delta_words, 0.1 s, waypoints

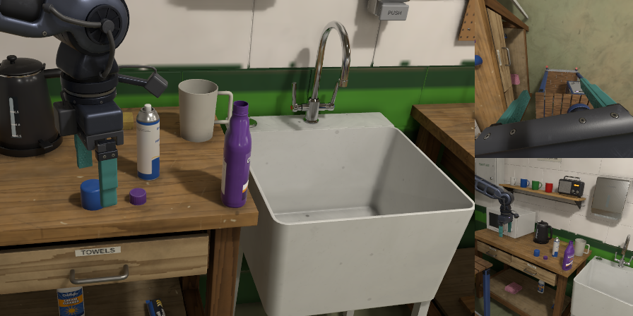R -166 413 653, 0 100 -1, 49 -1 -87, 99. Camera 743, 3 49 87, 100 -7 0

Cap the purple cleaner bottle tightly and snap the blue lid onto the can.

R left 24 down 45 away 84 tipaway 1 ccw 9 close 4
